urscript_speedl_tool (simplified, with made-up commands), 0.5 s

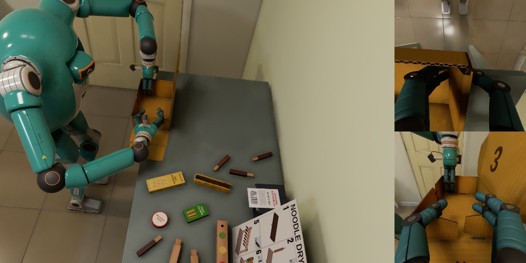R -95 1022 915, 8 15 99, 99 -10 -7, 49, tips 0 -33 145, 12 34 147, -12 31 147. L -120 1081 1118, 0 100 -3, 6 3 100, 32, tips 0 20 145, 12 -29 147, -12 -28 147. Base. Camera 1956, 8 77 63, 100 -10 0

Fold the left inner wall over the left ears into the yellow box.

right: speedl(in_tool([0.000, 0.000, 0.000, 0.00, 0.00, 0.00]), a=5)
right: rq_move(146)
right: set_thumb([0.000, 0.000, 0.000])
right: set_index([0.000, 0.000, 0.000])
right: set_middle([0.000, 0.000, 0.000])
left: speedl(in_tool([0.000, 0.008, -0.001, 0.00, 0.00, 0.00]), a=5)
left: rq_move(255)
left: set_thumb([0.000, -0.045, -0.018])
left: set_index([0.000, 0.042, -0.010])
left: set_middle([0.000, 0.043, -0.012])
set_base([0.000, 0.000, 0.000])
